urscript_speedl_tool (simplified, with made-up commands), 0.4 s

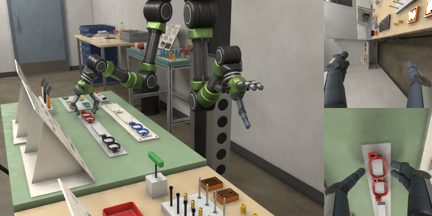R -373 513 1616, 0 100 1, 90 0 43, 58, tips 0 -38 146, 12 37 146, -12 37 147. L 287 343 1105, 24 31 -92, -8 95 30, 126, tips 0 75 145, 12 -74 147, -12 -74 147. Base. Camera 1429, -1 30 95, 100 2 0

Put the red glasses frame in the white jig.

right: speedl(in_tool([0.000, 0.001, 0.007, 0.00, 0.00, 0.00]), a=5)
right: rq_move(141)
right: set_thumb([0.000, 0.005, 0.000])
right: set_index([0.000, -0.006, 0.000])
right: set_middle([0.000, -0.005, 0.000])
left: speedl(in_tool([0.000, 0.000, 0.000, 0.00, 0.00, 0.00]), a=5)
left: rq_move(0)
left: set_thumb([0.000, 0.000, 0.000])
left: set_index([0.000, 0.000, 0.000])
left: set_middle([0.000, 0.000, 0.000])
set_base([0.000, 0.000, 0.000])
